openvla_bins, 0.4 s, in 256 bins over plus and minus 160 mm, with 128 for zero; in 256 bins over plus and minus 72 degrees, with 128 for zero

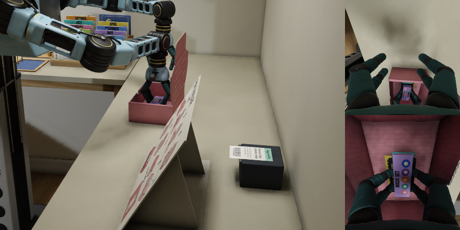R -57 -54 1708, -3 92 39, -98 -10 16, 31, tips 19 -23 130, 19 24 131, -19 23 131, -19 -24 131. L -44 -203 1874, -5 92 39, 99 10 -11, 65, tips 19 40 131, 19 -41 131, -19 -41 131, -19 41 131. Base. Camera 655, 3 -92 -39

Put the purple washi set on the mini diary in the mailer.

126 111 121 128 127 127 98 128 118 129 128 141 130 128 141 130 128 116 130 141 96 97 134 56 133 97 128 123 128 128 135 127 128 135 127 128 121 127 128 128 128
